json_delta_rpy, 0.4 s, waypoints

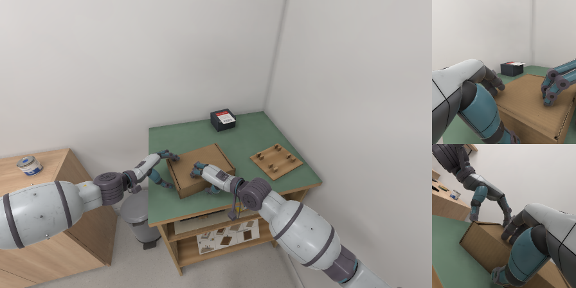R 594 32 915, 40 45 -80, 52 60 61, 62, tips 21 17 153, 30 99 155, 6 100 155. L 648 156 927, 25 -60 -76, -90 15 -42, 99, tips 21 2 153, 30 -118 155, 6 -116 155. Base. Head -3 42. Camera 123 -4 1547, 74 -4 -67, -5 -100 0

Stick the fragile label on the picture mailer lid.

{"right": {"position": {"x": -11.0, "y": -19.5, "z": 50.0}, "rotation": {"roll": 4.8, "pitch": 0.3, "yaw": -3.1}, "grip": 0.51, "thumb": {"thumb_x": 0.2, "thumb_y": -0.1, "thumb_z": 0.0}, "index": {"index_x": 0.0, "index_y": 0.4, "index_z": 0.0}, "middle": {"middle_x": 0.1, "middle_y": -0.8, "middle_z": -0.6}}, "left": {"position": {"x": -19.5, "y": 11.0, "z": 40.0}, "rotation": {"roll": 1.7, "pitch": -1.5, "yaw": 4.7}, "grip": 0.81, "thumb": {"thumb_x": -0.1, "thumb_y": 0.5, "thumb_z": 0.2}, "index": {"index_x": 0.0, "index_y": 0.2, "index_z": 0.0}, "middle": {"middle_x": -0.4, "middle_y": 1.4, "middle_z": -0.1}}, "base": {"forward": 0.5, "left": -0.3, "turn_left": 0.0}, "head": {"pan": 0.9, "tilt": -0.6}}
